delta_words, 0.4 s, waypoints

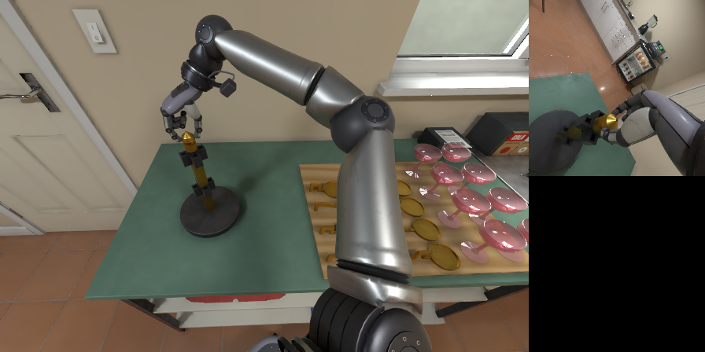R -174 275 390, 0 100 0, -94 0 -33, 16, tips 12 19 104, 13 58 106, 5 36 62, -8 34 56. Base. Head -37 46. Camera 576, 0 72 69, 100 0 0

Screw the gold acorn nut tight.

R right 0 close 16t501515496i502484496m500500498r500500497 B500500500
